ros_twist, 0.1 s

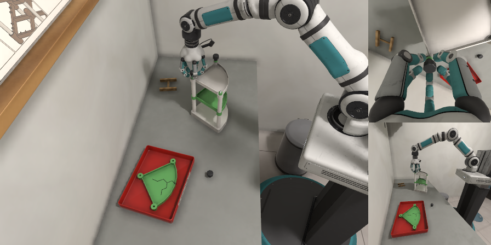R 706 -72 293, 0 0 -100, -5 100 0, 36, tips 0 -26 147, 25 -8 147, 15 21 146, -16 21 147, -25 -8 147. Base. Camera 233 787 1110, 34 -54 -77, -88 -48 -5

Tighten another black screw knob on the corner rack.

twist: {linear: {x: 0.004, y: 0.000, z: -0.001}, angular: {x: 0.00, y: 0.01, z: 1.87}}
gripper: {position: 0.036}
thumb: {thumb_x: 0.000, thumb_y: 0.000, thumb_z: 0.000}
index: {index_x: 0.000, index_y: 0.000, index_z: 0.000}
middle: {middle_x: 0.000, middle_y: 0.000, middle_z: 0.000}
ring: {ring_x: 0.000, ring_y: 0.000, ring_z: 0.000}
little: {little_x: 0.000, little_y: 0.000, little_z: 0.000}
cmd_vel: {linear: {x: 0.000, y: 0.000}, angular: {z: 0.00}}
